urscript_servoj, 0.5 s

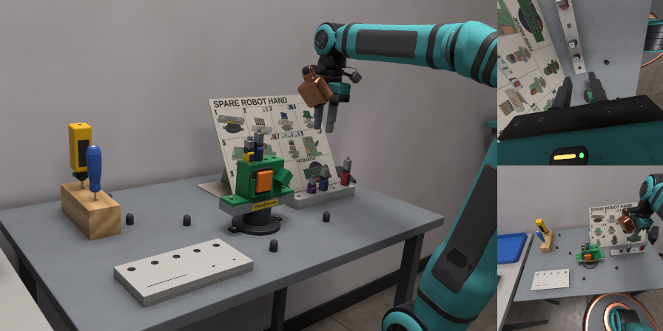R joints 1 -19 110 1 88 -97, 461 -6 223, 0 1 -100, -99 -11 0, 32. Camera -465 864 474, 79 -54 -29, -55 -83 7
servoj([0.0233, -0.3307, 1.9285, 0.0144, 1.5441, -1.7000])
rq_move(181)

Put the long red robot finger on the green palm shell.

servoj([0.2906, -0.2566, 1.9689, 0.0021, 1.4297, -1.9592])
